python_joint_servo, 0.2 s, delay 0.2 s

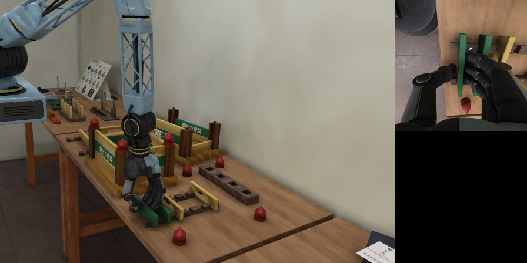R joints 49 48 5 130 14 -2 -59, 415 -321 51, 8 0 -100, 100 -2 8, 18, tips 0 -22 176, 30 19 178, 0 20 178, -30 19 178. Torso joints 666. Base. Camera -97 -1284 648, 57 77 -30, 82 -57 7
arm.servo_j([0.850, 0.846, 0.088, 2.263, 0.251, -0.026, -1.026])
arm.gripper.move(0.018)
arm.move_thumb(0.000, -0.022, 0.176)
arm.move_index(0.030, 0.019, 0.178)
arm.move_middle(0.000, 0.020, 0.178)
arm.move_ring(-0.030, 0.019, 0.178)
torso.move(0.666)
base.move(0.000, 0.000, 0.000)

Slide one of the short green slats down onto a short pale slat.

arm.servo_j([0.851, 0.848, 0.089, 2.263, 0.251, -0.030, -1.026])
arm.gripper.move(0.011)
arm.move_thumb(0.000, -0.017, 0.176)
arm.move_index(0.030, 0.013, 0.178)
arm.move_middle(0.000, 0.015, 0.178)
arm.move_ring(-0.030, 0.013, 0.178)
